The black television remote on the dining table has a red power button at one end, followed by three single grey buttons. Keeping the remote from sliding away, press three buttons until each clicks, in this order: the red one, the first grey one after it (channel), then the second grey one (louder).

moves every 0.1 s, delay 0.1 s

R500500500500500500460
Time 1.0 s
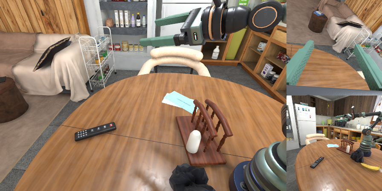C536 R502524354421523557547463580080

R497507500498500498460
R491519501495499496460
R485532502492499493460
R480542502490498491460
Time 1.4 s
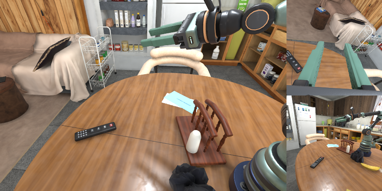C536 R499531355422532554544466583032

R477548502488498489500
R477551501487499489500
R477551501488499488500
R478551502488499488500
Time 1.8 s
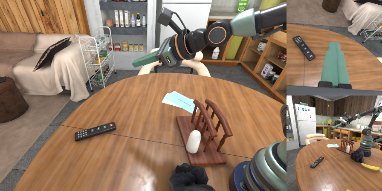C536 R489552356429553545537474589000

R478551502489500488500
R479552501489500488500
R480552501489501488500
R480552501489501488500
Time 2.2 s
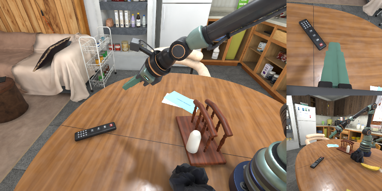C536 R480575357440572535534483593000

R481552501489501487500
R482553501490501487500
R485550501491502488500
R487546500492502489500
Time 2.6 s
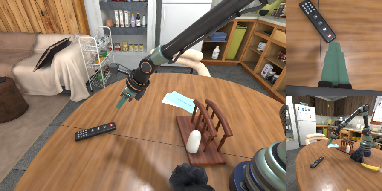C536 R472597357456587524533490594000

R490538500493502491500
R493529500495501493500
R496517500497501496500
hold
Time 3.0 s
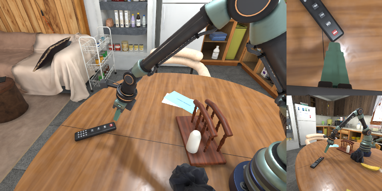C536 R469610357467593518534494594000

hold
hold
hold
R492505504
R485510508
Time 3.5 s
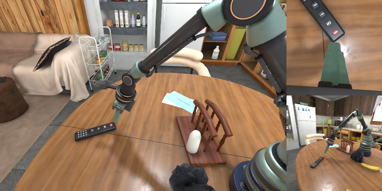C536 R468611358467593518534494594000

R482515510
R482517510
R487517507
R493516503
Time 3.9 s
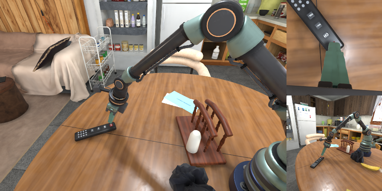C536 R461618361467593518534494594000

R497513501
R499510501
R501508500
R501508500
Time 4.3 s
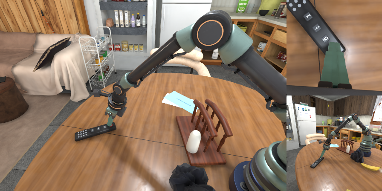C536 R460622362466592518534494594000

R502508499500500500500
hold
hold
R501500500
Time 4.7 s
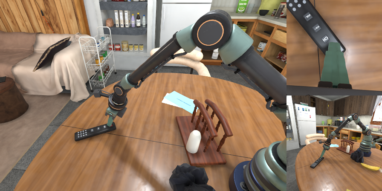C536 R460622362466592519534494594000

R499494499
R493488498500499500500
R487488496500498501500
R486496494500497500500
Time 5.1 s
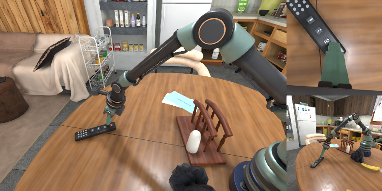C536 R457618361466592518533494594000

R486505494500497500500
R491510496
R497511498
R500510499
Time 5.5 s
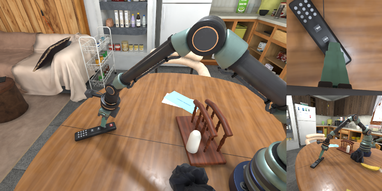C536 R453621359465592517531494595000

R501507499
R501500499500500500500
R500494499
R494489497500499500500
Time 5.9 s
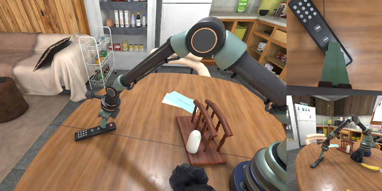C536 R454621359465592517531494595000

R488487496500498501500
R486495494500498501500
R486505494500498500500
R491511496
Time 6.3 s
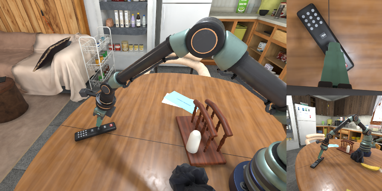C536 R448619357464592516528494596000

R497511499
R500509500
R500506500
R501506499500500500500
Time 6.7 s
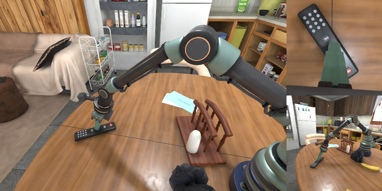C536 R447622357464592516528494596000

hold
hold
R501498500
R501490500
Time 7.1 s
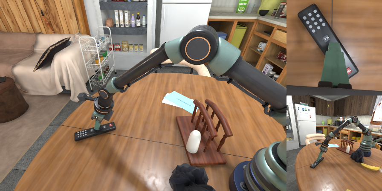C536 R447621357464592516528494596000

R501476500
R503465498500500500540
R507458496500500500540
R511456495500500499540
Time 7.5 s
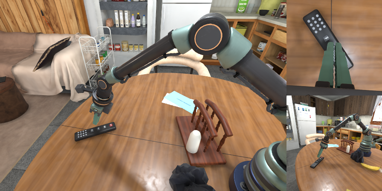C536 R449608356464592516528494596034

R512461495500500499540
R510470496500500499538
R506483497
hold
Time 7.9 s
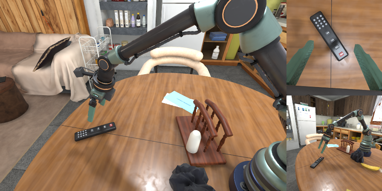C536 R453595354465592516528494596080

hold
hold
hold
hold
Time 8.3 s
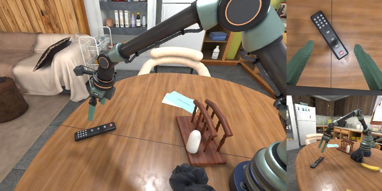C536 R453595354465592516528494596080

hold
hold
hold
hold
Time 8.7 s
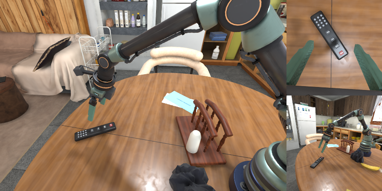C536 R453595354465592516528494596080

done
